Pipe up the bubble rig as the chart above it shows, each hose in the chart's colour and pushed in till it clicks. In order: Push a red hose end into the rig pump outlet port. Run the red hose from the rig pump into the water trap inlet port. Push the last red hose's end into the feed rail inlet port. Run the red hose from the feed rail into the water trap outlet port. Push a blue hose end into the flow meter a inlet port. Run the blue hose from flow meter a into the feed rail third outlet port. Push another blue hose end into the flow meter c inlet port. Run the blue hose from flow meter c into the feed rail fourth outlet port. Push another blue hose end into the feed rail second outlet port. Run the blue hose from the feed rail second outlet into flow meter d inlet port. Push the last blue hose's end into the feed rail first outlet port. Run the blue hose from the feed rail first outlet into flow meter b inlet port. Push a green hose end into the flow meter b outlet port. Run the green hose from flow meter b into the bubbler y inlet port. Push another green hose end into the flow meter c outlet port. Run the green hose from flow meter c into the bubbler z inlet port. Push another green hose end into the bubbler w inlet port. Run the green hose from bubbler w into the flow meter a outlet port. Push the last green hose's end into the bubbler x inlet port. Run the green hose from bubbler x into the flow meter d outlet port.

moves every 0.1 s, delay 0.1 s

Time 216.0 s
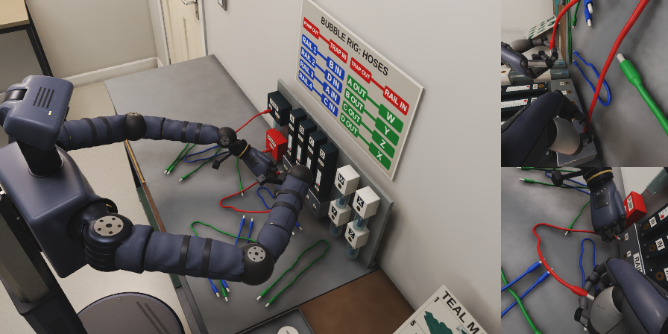C545 R524772467487595473490526596001t518535607i519556608m506545563r490543556l478542551e505717385 L524780516566568532456500590000t515463624i516444625m506455563r490457556l478459551e405735527

L505500502
L503500502
L503499502
L503499501
L503499501
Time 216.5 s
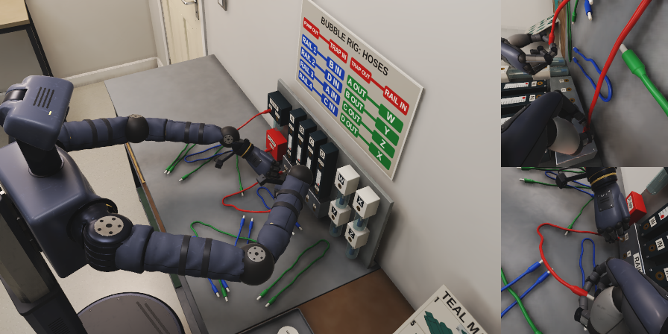C545 R524772467487595473490526596001t518535607i519556608m506545563r490543556l478542551e505717385 L526780516566568532456500590000t516463624i516444625m506455563r490457556l478459551e407735525

hold
hold
L502500502t500475489i506529485
hold
hold
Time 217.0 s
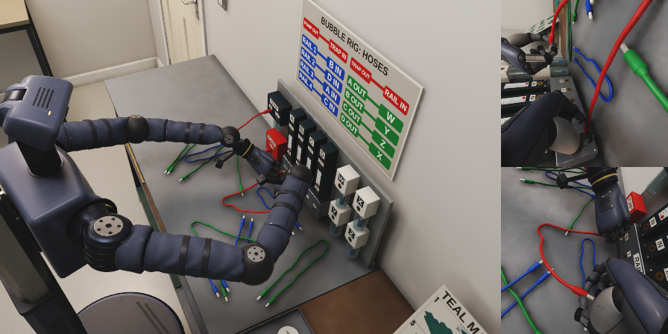C545 R524772467487595473490526596001t518535607i519556608m506545563r490543556l478542551e505717385 L526780516566568532456500590000t516463624i516444625m506455563r490457556l478459551e408735524

L498499500
L494500498e493498509
L494500498e495498507
Rt499507496 Le498499503
hold
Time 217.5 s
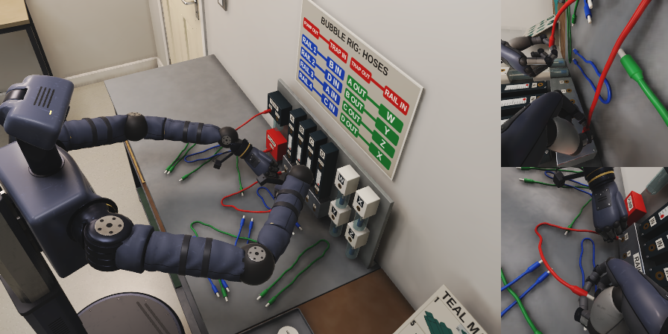C545 R524772467487595473490526596001t518535606i519556608m506545563r490543556l478542551e505717385 L524780516566568532456500590000t514463624i516444625m506455563r490457556l478459551e406735527

L500500499
hold
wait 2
L500499501
hold
hold
